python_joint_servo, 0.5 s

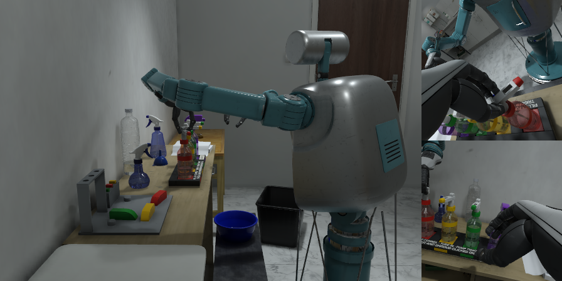R joints 68 32 -41 105 73 -55 27, 578 -28 950, -4 64 -77, 81 47 35, 32, tips 15 24 124, 21 70 125, 4 71 125. L joints 121 48 -100 66 137 -100 -90, 540 298 968, -2 -1 -100, 41 91 -1, 15, tips 15 -31 124, 24 -62 126, 6 -61 125. Torso joints 170. Base. Camera -521 1212 1225, 69 -69 -21, -71 -71 -2
right.servo_j([1.186, 0.566, -0.710, 1.835, 1.272, -0.963, 0.467])
right.gripper.move(0.032)
right.move_thumb(0.015, 0.024, 0.124)
right.move_index(0.021, 0.070, 0.125)
right.move_middle(0.004, 0.071, 0.125)
left.servo_j([2.120, 0.831, -1.743, 1.146, 2.394, -1.747, -1.578])
left.gripper.move(0.015)
left.move_thumb(0.015, -0.031, 0.124)
left.move_index(0.024, -0.062, 0.126)
left.move_middle(0.006, -0.061, 0.125)
torso.move(0.170)
base.move(0.000, 0.000, 0.000)

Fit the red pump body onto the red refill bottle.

right.move_thumb(0.015, 0.023, 0.124)
left.servo_j([2.119, 0.832, -1.743, 1.146, 2.393, -1.746, -1.579])
left.gripper.move(0.036)
left.move_thumb(0.015, -0.021, 0.124)
left.move_index(0.024, -0.072, 0.126)
left.move_middle(0.006, -0.072, 0.125)
